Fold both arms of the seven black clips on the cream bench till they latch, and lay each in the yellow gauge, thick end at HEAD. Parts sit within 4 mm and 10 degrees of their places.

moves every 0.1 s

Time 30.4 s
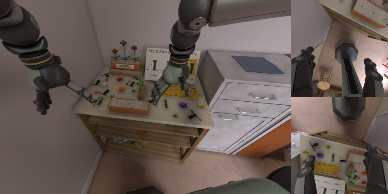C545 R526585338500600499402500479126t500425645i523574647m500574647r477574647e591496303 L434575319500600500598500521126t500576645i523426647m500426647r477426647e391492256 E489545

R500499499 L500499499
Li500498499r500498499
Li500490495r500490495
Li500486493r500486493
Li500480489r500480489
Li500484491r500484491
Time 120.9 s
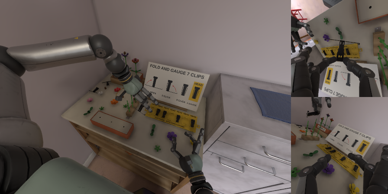C545 R542633318483497598587453514044t500469645i523603629m500530647r477599632e621613226 L499608352546589496433537565015t500518644i523422645m500485646r477422645e395542327 E523544

L528509483483475497500
L519505488489484498500
hold
Lt500480491m500531484r500501500
Lt500486495i500502501m500522490r500502501
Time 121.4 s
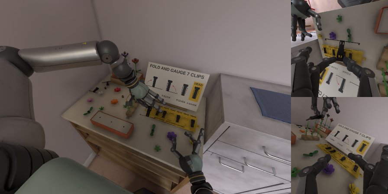C545 R542633318483497598587453514044t500469645i523603629m500530647r477599632e621613226 L505610349548587493423546545015t500518644i523422645m500485646r477423645e399544330 E523544

Lt500491497m500515494r500502501
Lr500501500
L500500500i500499500
Lr500499499
L499500499
hold
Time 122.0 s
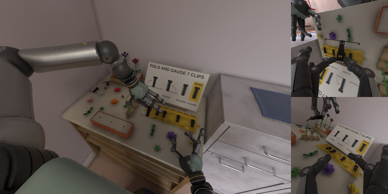C545 R542633318483497598587453514044t500469645i523603629m500530647r477599632e621613226 L505610349548587493424546545016t500519644i523422645m500485646r477423645e398544330 E523544

hold
hold
L515506492492489499500e510500506
L529512485484478499500
L536517484481474499500t500489496m500517493
L537519485481474499500t500486494m500521491r500499500
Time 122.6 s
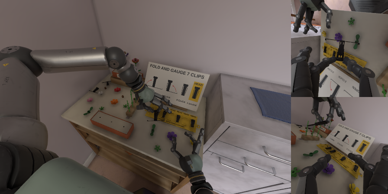C545 R542633318483497598587453514044t500469645i523603629m500530647r477599632e621613226 L515615344551585490416552515016t500519644i523422645m500485646r477423645e405546334 E523544

L539522486480475499500t500484493m500524489
L539524488482477500500t500481492m500527487
L534523490488485500500t500479491m500531484
L526518494t500477489m500534481e524510509
L516512497499499499500t500478489e516505505
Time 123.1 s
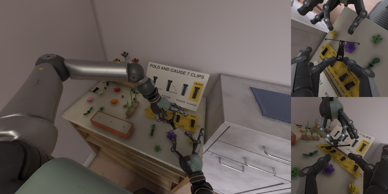C545 R542633317483497598587454514044t500469645i523603629m500530647r477599632e620613226 L534627339555582485418551475015t500518644i523422645m500485646r477422645e419554341 E523544

L508506498t500480491m500531484r500501500
L502502498t500483492i500501500m500527486
Lt500489495i500502500m500519492r500503501
L500499499t500491497m500515494r500501501
hold
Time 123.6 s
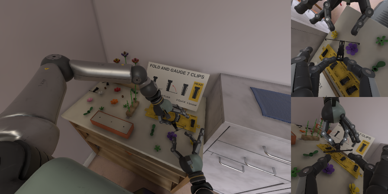C545 R542632317483497598587453514044t500469645i523603629m500530647r477599632e621613226 L536628339556581485418551474016t500518644i523424646m500485646r477424646e422555342 E523544

Li500499500r500499500
hold
R499499500t500498500m500501500
R499499505498498501500t500496500m500504500
R498499511497496501500t500496500
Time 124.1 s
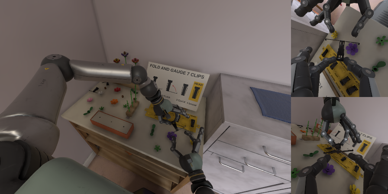C545 R541632319481499598587455517047t500467645i523603629m500532647r477599632e621613227 L536628339556581485418551474016t500519644i523423646m500485646r477423646e422555342 E523544

R498498514498496501500
R497498513t500499500m500501500
R496498512
R496499511t500501500m500498500
R497499510t500505500m500494500
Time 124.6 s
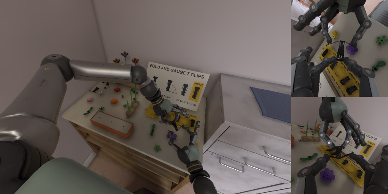C545 R540632326478500598587455520050t500465645i523603629m500533647r477599632e621611231 L536628339556581485418551474016t500519644i523423646m500485646r477423646e422555342 E523544

R497499509t500508500m500491500
R498499508t500502500i500499501m500496499e497498510
R498499507t500503499i500496503m500494498r500502499 Lt500487495i500499499m500518493r500499499
R498498506t500502499i500494505r500500499 Lt500484493m500522490
R498499505t500507499i500494505m500492499r500499500 Lt500482492m500525488
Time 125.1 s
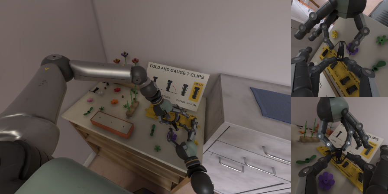C545 R538632330478500598587455520038t500470644i523599632m500526645r477599632e620611235 L536629339556581485418551474016t500518644i523423645m500485646r477423645e422555342 E523544

R499499503r500497502 Lt500480491m500529485
R499499502i500496503m500495500r500497503 Lt500478490m500532483
Rt500505500m500496500 Lt500478489m500534481
R499499501t500505499m500495499r500496503
Rt500506499i500498502m500493499
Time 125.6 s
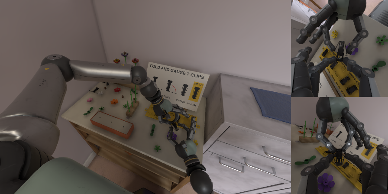C545 R538632331478500598587455520028t500475644i523595635m500521645r477595636e620611236 L536629339556581485418551474015t500517643i523422645m500485646r477422645e421555342 E523544

Rt500507499i500497502m500492499
R500499500t500507498i500496503m500492498r500496502
Rt500508498m500491497r500496503
Rt500509498i500496503m500490497r500495503 Lt500481491i500501501m500531484
Rt500509498i500496502m500490497r500496503 Lt500487495i500502501m500523490r500502501
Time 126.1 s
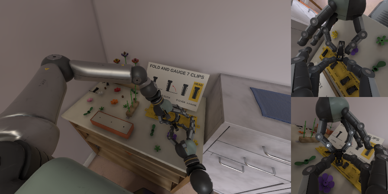C545 R538632331478500598587455520018t500480643i523590639m500516644r477589639e620611236 L536629339556581485418551474015t500517643i523422645m500484646r477422645e422555342 E523544

Rt500509498m500488497r500495503 Lt500492497m500515494
Rt500510497i500497502m500488496 Lr500501501
Rt500508498i500498501m500490497 Lt500491497i500499500
Rt500502499i500500501m500497499r500501499 Lt500488496m500519492r500499500
R500499498t500499500i500501499m500501500r500502499 Lt500491497m500516494
Lt500488495m500519492
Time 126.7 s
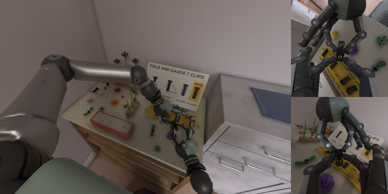C545 R538632331478500598587455520017t500480644i523587641m500515645r477586641e620611236 L536629339556581485418551474016t500518644i523422645m500484646r477423646e422555342 E523544

R500500497t500499500m500501500 Lt500491497m500516494
R501500495t500499500m500501500 L499500501
R502500491t500497500m500503500 L497500504
R503499484t500492500i500505497m500509500r500505497 L491502512501501501500t500490496
R504500478t500488501i500509494m500511501r500510493 L484504521502503503500
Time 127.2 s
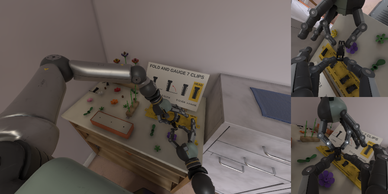C545 R539632327478500598587455520024t500477644i523588640m500519645r477588640e621611233 L534629341555582485418551475016t500518644i523422645m500484646r477423646e421555342 E523544

R505500473502503499500t500488500i500510493m500510501r500511492 L478507531503507506500
R505501472503505498500t500494501i500510493m500507501r500509493e497508485 L476509538504510510500
R503501482t500498501i500507494m500504501r500506495 L478510540505513512500t500489496m500517493
R502500494i500505496r500504496 L482510541505515513500t500487495m500521491
L485511541504516515500t500484493m500525488e551481507
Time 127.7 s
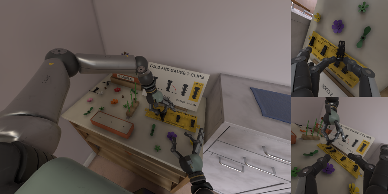C545 R542633318482498598587453515044t500467645i523601630m500530646r477601631e621613227 L523635362537591482407537496016t500518644i523422645m500484646r477423646e429550344 E523544

Rt500501500 L488511540504517516500t500482492m500528486
L489511540503518516500t500479491m500531484
Rr500501500 L489512536502518515500t500478489m500534481
L491510529502515513500
L493508521501511509500
